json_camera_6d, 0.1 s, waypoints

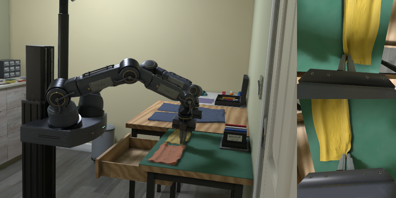R 169 210 1777, -5 94 34, 96 14 -24, 3. L 229 176 1997, -14 99 1, -96 -14 24, 5. Base. Camera 1305, 5 -99 -16
{"right": {"position": [0.169, 0.210, 1.777], "rotation": [0.273, -0.313, 0.910, 0.961, 0.141, -0.239], "gripper": 0.003}, "left": {"position": [0.229, 0.176, 1.997], "rotation": [-0.234, -0.028, -0.972, -0.962, -0.139, 0.236], "gripper": 0.005}, "base": [0.000, 0.000, 0.000]}

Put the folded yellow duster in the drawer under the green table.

{"right": {"position": [0.169, 0.212, 1.778], "rotation": [0.267, -0.312, 0.912, 0.962, 0.144, -0.232], "gripper": 0.003}, "left": {"position": [0.227, 0.179, 1.998], "rotation": [-0.230, -0.020, -0.973, -0.962, -0.148, 0.230], "gripper": 0.001}, "base": [0.000, 0.000, 0.000]}
